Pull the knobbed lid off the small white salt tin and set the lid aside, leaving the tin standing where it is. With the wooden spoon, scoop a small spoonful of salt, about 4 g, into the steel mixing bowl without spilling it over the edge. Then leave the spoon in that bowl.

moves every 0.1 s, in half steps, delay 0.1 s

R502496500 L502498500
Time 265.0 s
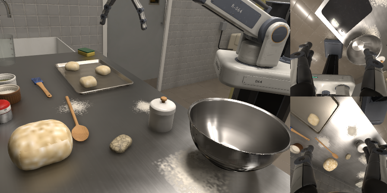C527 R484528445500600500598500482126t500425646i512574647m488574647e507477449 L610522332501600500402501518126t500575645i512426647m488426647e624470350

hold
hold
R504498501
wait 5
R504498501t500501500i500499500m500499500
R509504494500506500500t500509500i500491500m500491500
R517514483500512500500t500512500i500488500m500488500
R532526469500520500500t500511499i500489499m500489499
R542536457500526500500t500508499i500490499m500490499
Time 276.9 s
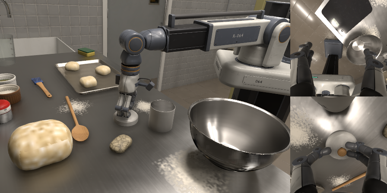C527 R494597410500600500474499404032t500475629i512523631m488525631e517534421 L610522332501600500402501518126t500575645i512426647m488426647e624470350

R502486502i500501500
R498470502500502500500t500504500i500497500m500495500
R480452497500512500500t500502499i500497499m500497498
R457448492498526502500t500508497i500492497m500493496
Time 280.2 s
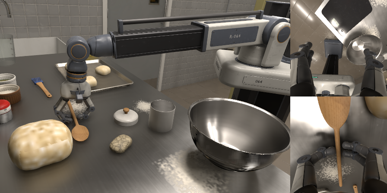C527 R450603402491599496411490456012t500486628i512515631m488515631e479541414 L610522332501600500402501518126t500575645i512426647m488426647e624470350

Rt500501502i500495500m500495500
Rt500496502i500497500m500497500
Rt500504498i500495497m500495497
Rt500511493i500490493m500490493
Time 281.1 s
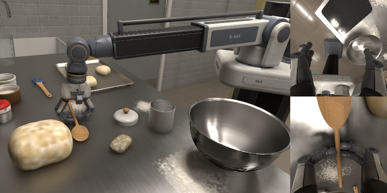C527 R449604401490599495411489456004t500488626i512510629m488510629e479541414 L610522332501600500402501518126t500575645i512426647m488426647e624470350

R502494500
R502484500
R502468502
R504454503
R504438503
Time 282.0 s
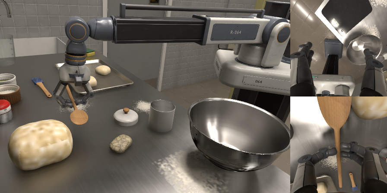C527 R450588402490599495411489456004t500489626i512510630m488510630e479527414 L610522332501600500402501518126t500575645i512426647m488426647e624470350

hold
hold
hold
R513492508502500500500
R526484515506500503500
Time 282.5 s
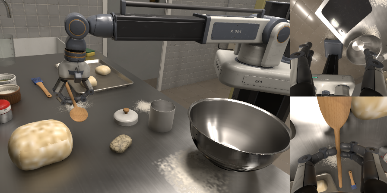C527 R450587402491599496411490456004t500489626i512510630m488510630e480526414 L610522332501600500402501518126t500575645i512426647m488426647e624470350

R543474524509498506500
R557466532513498506500
R572458541517498509500
R579454546519498509500
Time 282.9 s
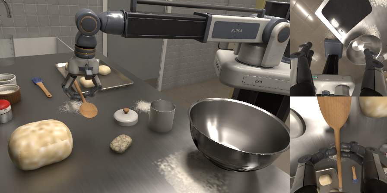C527 R459582407487599503412490454004t500489626i512510630m488510630e493521416 L610522332501600500402501518126t500575645i512426647m488426647e624470350

R585454547519496509500
R585454547521496510500
R585456547521498510500
R583456547520498512500
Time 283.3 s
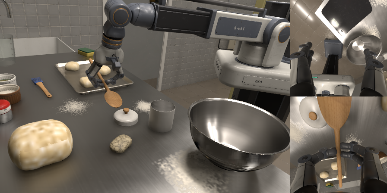C527 R476573417479596516414489450004t500489626i512510630m488510630e514516419 L610522332501600500402501518126t500575645i512426647m488426647e624470350

R585458547520498512500
R585460549521498510500
R582460543522496512500
R577464534526496515500
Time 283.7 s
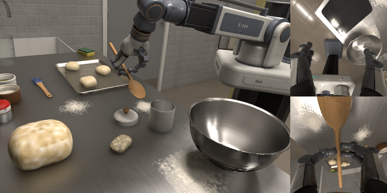C527 R493565428471591529416489447004t500489626i512510630m488510630e536513422 L610522332501600500402501518126t500575645i512426647m488426647e624470350

R567472514530496515500
R550480493531498518500
R536486478533498518500
R527490474531498518500
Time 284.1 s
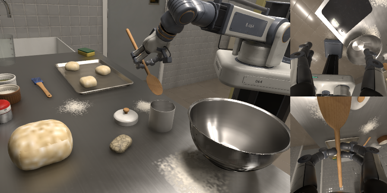C527 R505560429459579546418490443004t500489626i512510630m488510630e552516415 L610522332501600500402501518126t500575645i512426647m488426647e624470350

R519494475526498515500
R514494480518498511500
R508496489511500506500
hold
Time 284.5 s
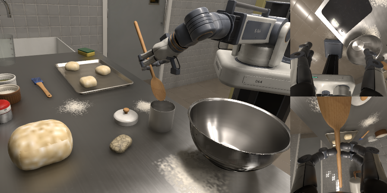C527 R508558425451565557420493440004t500489626i512510630m488510630e557520407 L610522332501600500402501518126t500575645i512426647m488426647e624470350

R502498500500500500500
hold
R502500500
R505510495506500503500
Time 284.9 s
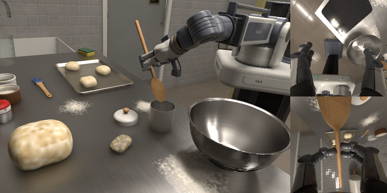C527 R508559425451565558420493440004t500489626i512510630m488510630e557520407 L610522332501600500402501518126t500575645i512426647m488426647e624470350

R508520489511500506500
R511526486511500508500
R511528486511500508500
R511528484509500506500
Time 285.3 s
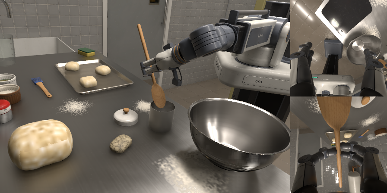C527 R510564422448558563420493440004t500489626i512510630m488510630e559528402 L610522332501600500402501518126t500575645i512426647m488426647e624470350

R511526484509500506500
R511528484507500505500
R513530484507500505500
R513528482506500503500
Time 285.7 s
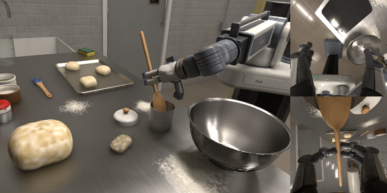C527 R512570418446551566421494439004t500489626i512510630m488510630e561536397 L610522332501600500402501518126t500575645i512426647m488426647e624470350

R511522484504500503500
R508516489498500500500
R505510495493500495500
R502510500485500491500
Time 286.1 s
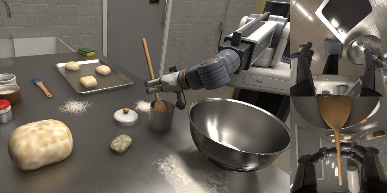C527 R513574415446552566421494439004t500489626i512510630m488510630e562539395 L610522332501600500402501518126t500575645i512426647m488426647e624470350

R501512504482500489500
R501510504484500489500
R499506504485500491500
R499500506485500491500
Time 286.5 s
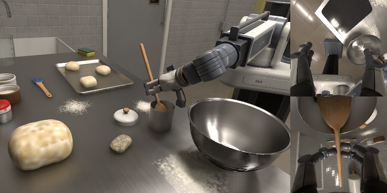C527 R513577416450563559420493440004t500489626i512510630m488510630e560536399 L610522332501600500402501518126t500575645i512426647m488426647e624470350

R499496508483500491500
R496494510485500491500
R494494511485500491500
R496490510487500494500
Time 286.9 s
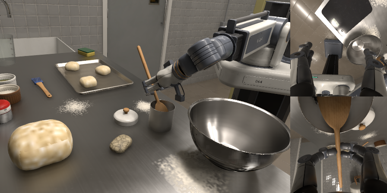C527 R512577417455572552420492441004t500489626i512510630m488510630e558531404 L610522332501600500402501518126t500575645i512426647m488426647e624470350

R496488510491500494500
R496486510494500497500
R496486510496500497500
R498484510
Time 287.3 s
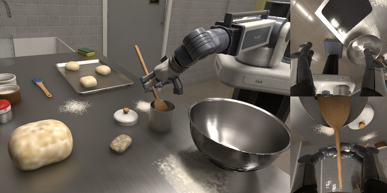C527 R511575419457576548419491441004t500489626i512510630m488510630e556528407 L610522332501600500402501518126t500575645i512426647m488426647e624470350

R498484510
R497486508
R497488506
R499488504
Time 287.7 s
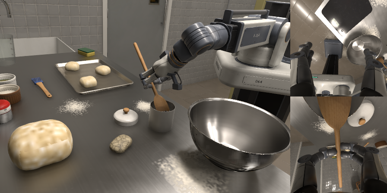C527 R510573420457577548419491441004t500489626i512510630m488510630e555526408 L610522332501600500402501518126t500575645i512426647m488426647e624470350

R501488504498500500500
R497494508491498494500
R494504511484498489500
R491512515476498484500
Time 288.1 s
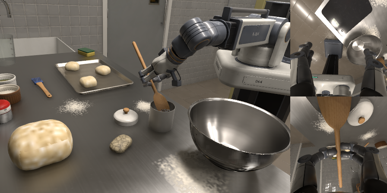C527 R510572421460581543420491441004t500489626i512510630m488510630e553524412 L610522332501600500402501518126t500575645i512426647m488426647e624470350

R489518516471498479500
R489520516467498478500
R489522514467498478500
R492520511469498478500
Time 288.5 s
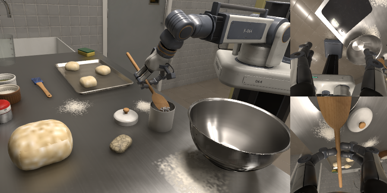C527 R507577424473593523419491442004t500489626i512510630m488510630e546522423 L610522332501600500402501518126t500575645i512426647m488426647e624470350

R495518507471498479500
R497512504473498481500
R499508504476498484500
R500504502480498484500
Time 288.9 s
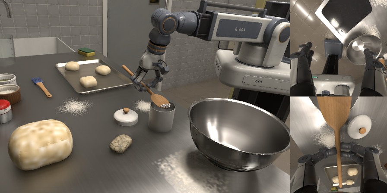C527 R507581424486599505419491443004t500489626i512510630m488510630e538522432 L610522332501600500402501518126t500575645i512426647m488426647e624470350

R500502502484498487500
R500500500
R502498500496500497500
hold
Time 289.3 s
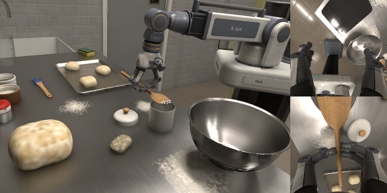C527 R506582424492600497419492442004t500489626i512510630m488510630e535522435 L610522332501600500402501518126t500575645i512426647m488426647e624470350

hold
hold
hold
hold
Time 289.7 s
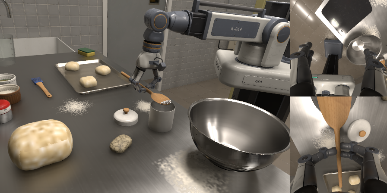C527 R506582424492600497419492442004t500489626i512510630m488510630e535522435 L610522332501600500402501518126t500575645i512426647m488426647e624470350

R509490494500498500500i500485491m500485491 L515500495500498500500
R515480486 L529504483500494500500
R525468474500496500500 L550508468500488500500
R533460465500494500500 L566510457500484500500
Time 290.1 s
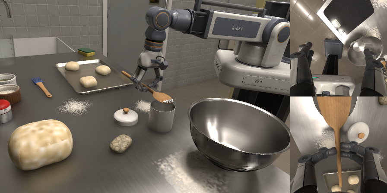C527 R509578421493600497420492441004t500489626i512510630m488510630e537519433 L615523328501600500401501514126t500575645i512426647m488426647e628471347

R538456458500494500500 L577510453500484500500
R541456452500494500500 L575506456500484500500
R546464447500492500500 L558502468500488500500
R551474442498490498500 L538498478498492500500
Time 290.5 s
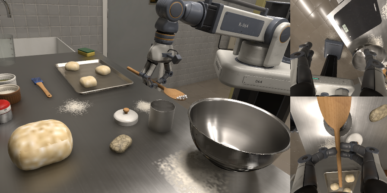C527 R517570411492600497423492437004t500488626i512510630m488510630e544513425 L629525319500600501400500503126t500575645i512426647m488426647e640472339

R554484434498490498500 L520498489498496500500
R559490431498490498500
R561494430498490500500
R559496431498490500500
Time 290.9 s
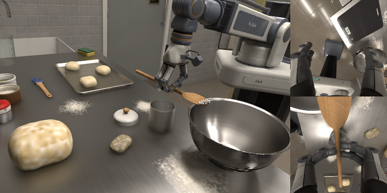C527 R529568396494600496427492432004t500488626i512510630m488510630e553512415 L632525318501600500400501501126t500575645i512426647m488426647e642472338

R554496436500492500500
R546496445500492498500
R535496462
R523498476498496500500
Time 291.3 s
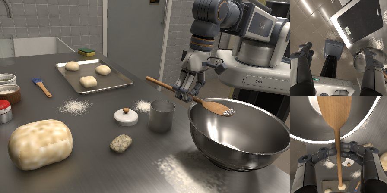C527 R539568385494600496431493428004t500488626i512510630m488510630e559511405 L632525318501600500400501501126t500575645i512426647m488426647e642472339

R512498488498498500500
hold
hold
hold
hold
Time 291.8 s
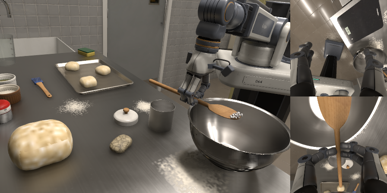C527 R540568383495600495432493427004t500488626i512510630m488510630e560512404 L632525318501600500400501501126t500575645i512426647m488426647e642472339

L502496502
R500498502 L503494505
hold
hold
hold
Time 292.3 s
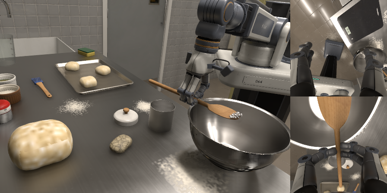C527 R540568383495600495432493427004t500488626i512510630m488510630e560512404 L632525318501600500400501501126t500575645i512426647m488426647e642472339

R503498505510498510500
R503498509523498520500
R507500505528498525500
R510500504528500523500
